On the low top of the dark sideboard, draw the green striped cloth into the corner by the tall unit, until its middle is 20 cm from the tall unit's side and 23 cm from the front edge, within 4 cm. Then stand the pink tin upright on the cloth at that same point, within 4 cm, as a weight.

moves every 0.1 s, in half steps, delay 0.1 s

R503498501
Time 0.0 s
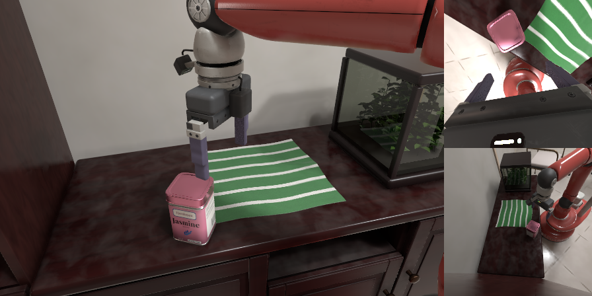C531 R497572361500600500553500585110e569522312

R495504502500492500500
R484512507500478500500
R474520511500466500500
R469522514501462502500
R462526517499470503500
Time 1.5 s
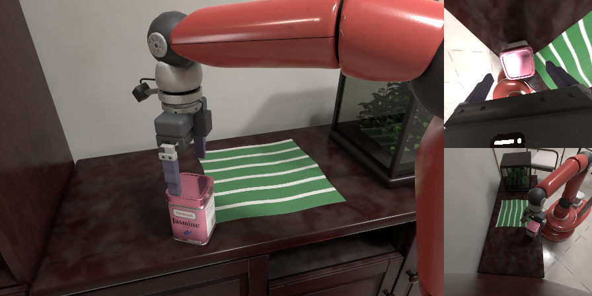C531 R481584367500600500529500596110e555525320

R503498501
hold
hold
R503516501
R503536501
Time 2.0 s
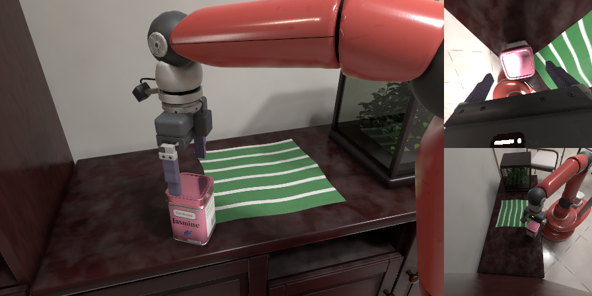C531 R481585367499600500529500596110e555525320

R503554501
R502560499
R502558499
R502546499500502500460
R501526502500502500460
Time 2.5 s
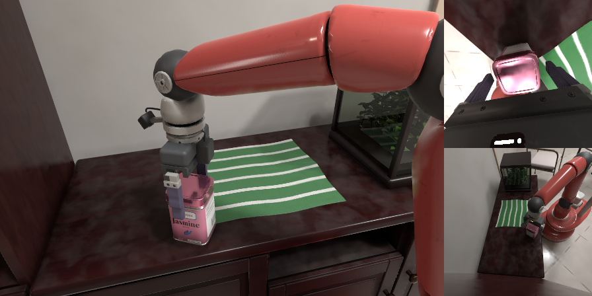C531 R481599367500600500529500596108e554525321

R501510502500500500460
R503502501500500500460
R502500499500500500460
R502500499500500500490
R502500499500500500490
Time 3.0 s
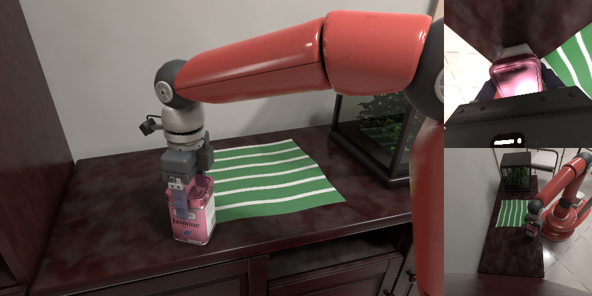C531 R481600367500600500530500595081e554525321

R502500499500500500490
hold
hold
hold
R507484501
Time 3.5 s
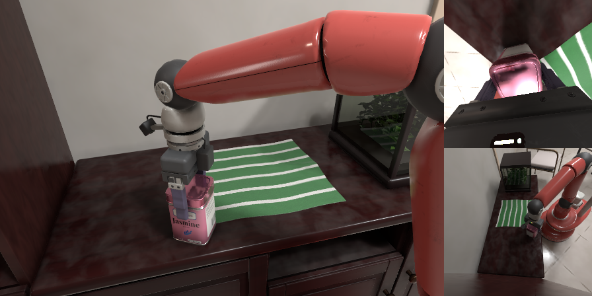C531 R481600367500600500530500595081e554525321

R514468502
R529446507501496502500
R549436511501494502500
R575446517500492500500
R595468522500490500500
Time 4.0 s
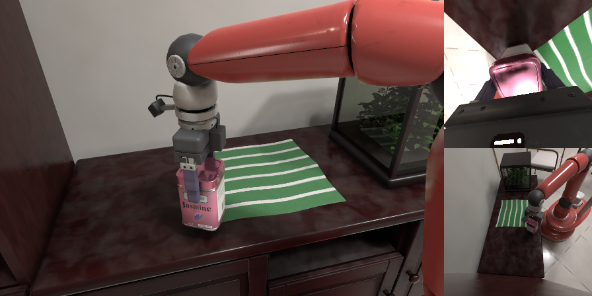C531 R491589369500600500526500597081e561523318

R606486523500490500500
R609494524500490500500
R609498524500490500500
R608498522500490500500
R608498522501490497500
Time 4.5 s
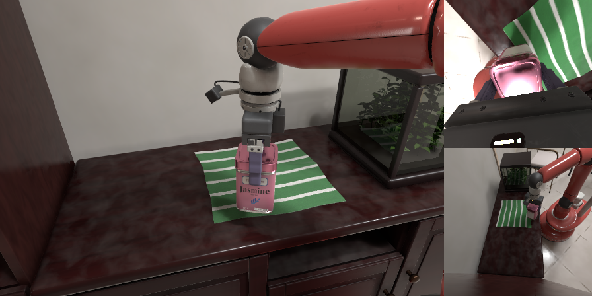C531 R518588375499600500517500599081e575522309

R609498524501492497500
R609498524500492500500
R608498522500490500500
R608498522500490500500
R608498522500492500500
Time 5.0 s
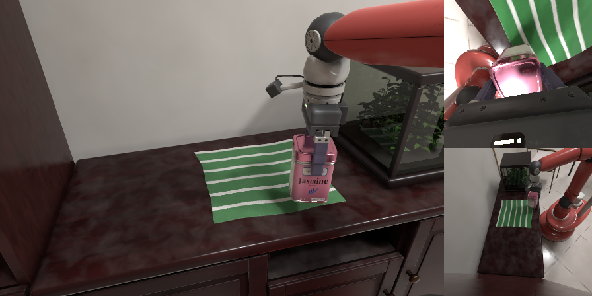C531 R547588381499600500508500600081e583523302

R609500524500492500500
R606504523501492497500
R595514522
R580524517
R558528512
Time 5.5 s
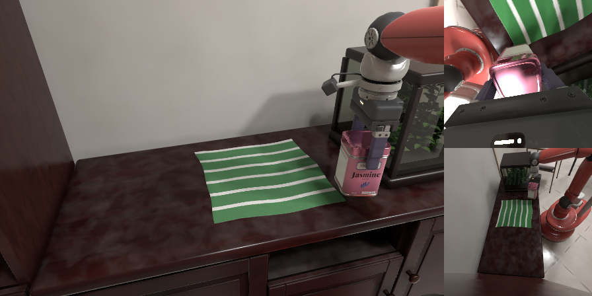C531 R572591387500600500503500600081e585524301

R536524508
R515514504500500500500
hold
R500498500
hold
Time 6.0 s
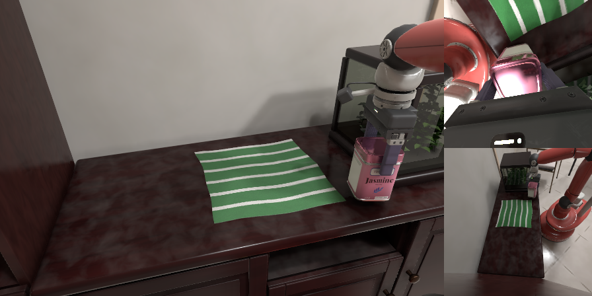C531 R577594388500600500503500600081e585524302

R500500500
R500512500
R500524500
R500530500
R498528501500500500529
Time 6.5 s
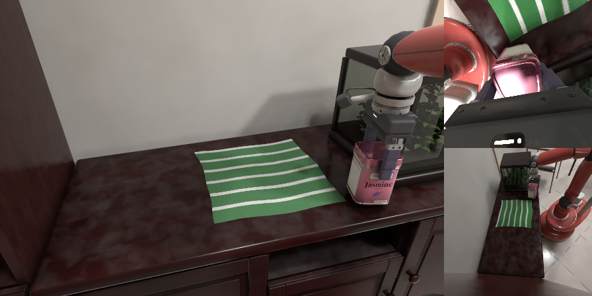C531 R577599388500600500503500600081e584523303

R499518498
hold
R500500500
hold
hold
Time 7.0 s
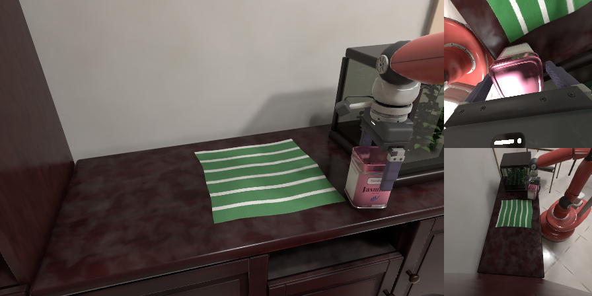C531 R577601388500600500503500600110e584523303

hold
hold
hold
R498500501
hold
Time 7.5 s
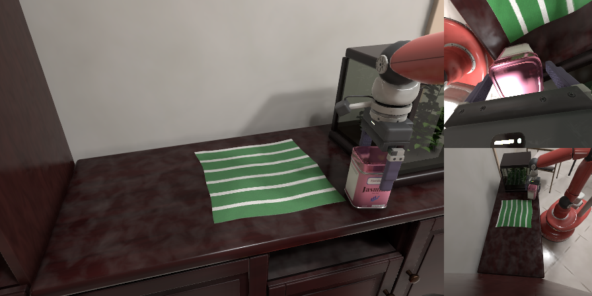C531 R577601388500600500503500600110e584523303

hold
hold
R499484498
R499464498
R498436501
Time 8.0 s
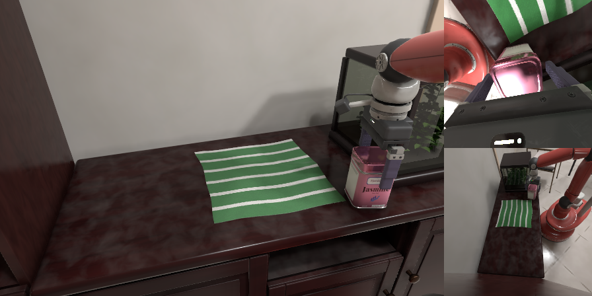C531 R577598388500600500503500600110e584523303

R491422504
R455434513
R416462524500498500500
R395492529499494503500
R389512531498490505500
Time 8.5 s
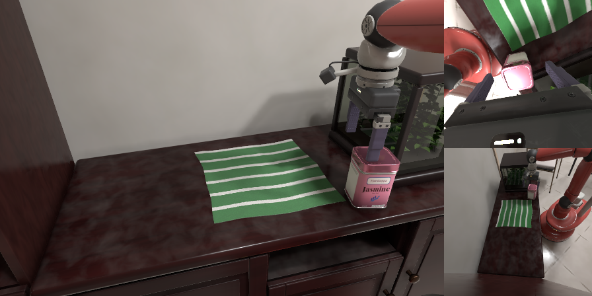C531 R562585392499600500501500600110e581523307

R391526530499488507500
R393536530501488506500
R397542528501490506500
R399546529501490506500
R399548529501488506500
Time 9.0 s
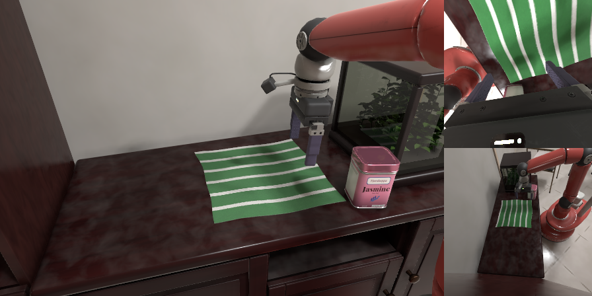C531 R535594400494600499491501600110e568523320

R399548529499488507500
R398548527499488507500
R400548526501490506500
R408544523501490506500
R418538523501490506500
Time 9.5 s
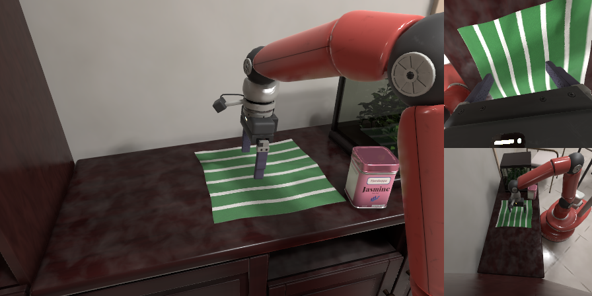C531 R508607407490599497481501598110e552528332

R436528519501492506500
R457520512
R480508504501498502500
R494502501
hold
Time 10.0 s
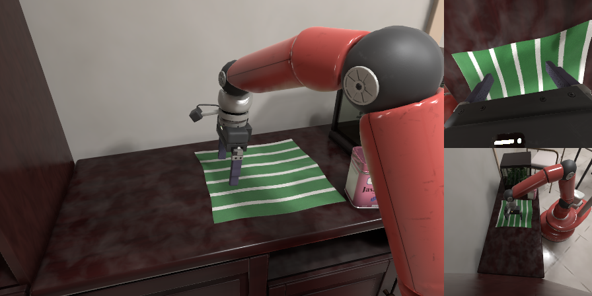C531 R498612410488599497477500597110e546531337

hold
hold
hold
R502498499
hold
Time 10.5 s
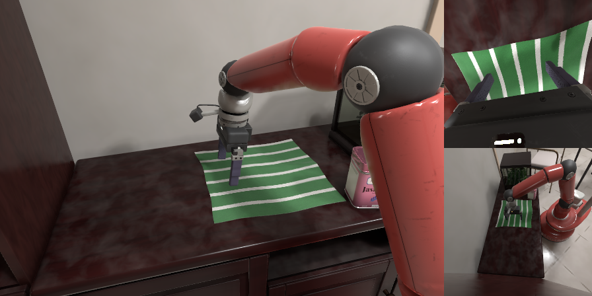C531 R498612410487599497477500597110e546531337

hold
R502508499
R501520497
R501526497
R500524500
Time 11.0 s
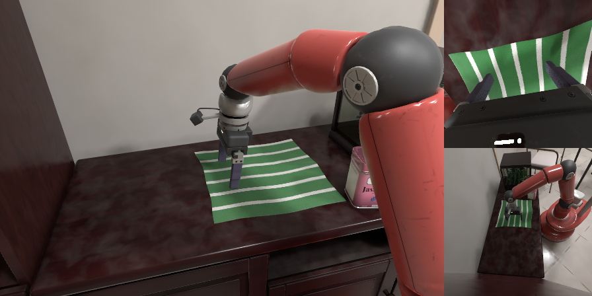C531 R498615409487599497477500597110e545531338

R500522500
R502516499
R502508499
hold
R502504499500502500500
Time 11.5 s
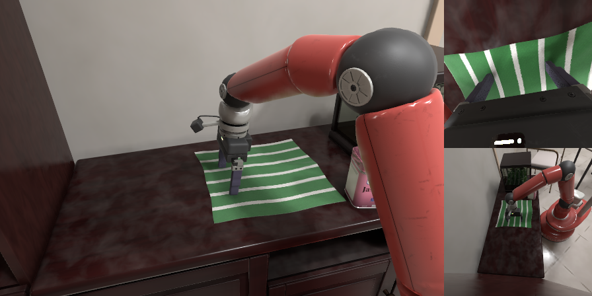C531 R498619409487599497477500597110e544531339

hold
hold
R488504497
R469504494
R444504487
